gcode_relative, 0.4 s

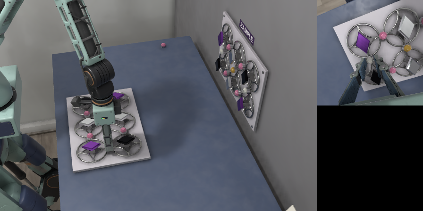R 363 -127 45, 0 0 -100, 7 100 0, 26. Base. Camera 339 -1037 1010, 15 73 -67, 98 -22 -1

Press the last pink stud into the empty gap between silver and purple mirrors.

G91 G1 X0.0 Y0.0 Z14.8 A0.0 B0.0 C0.0 S29.9
